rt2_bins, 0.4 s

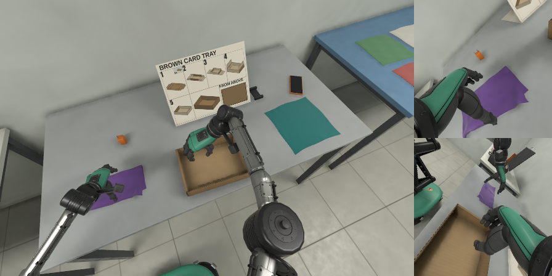R 535 -376 942, 0 4 -100, 9 100 4, 44, tips 15 17 124, 21 76 125, 4 76 125, -13 76 122, -27 79 109. L 573 -30 882, 3 0 -100, -100 9 -3, 96, tips 15 12 123, 21 -105 124, 4 -105 126, -13 -103 123, -28 -99 105. Base. Camera 220 -313 1601, 49 -15 -86, -35 -94 -4

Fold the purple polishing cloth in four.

0 128 128 128 128 128 128 140 128 128 128 128 128 128 128 128 128 128 128 128 128 128 128 129 126 126 128 128 128 50 128 114 129 128 137 129 128 137 128 128 137 128 129 133 131 128 128 128
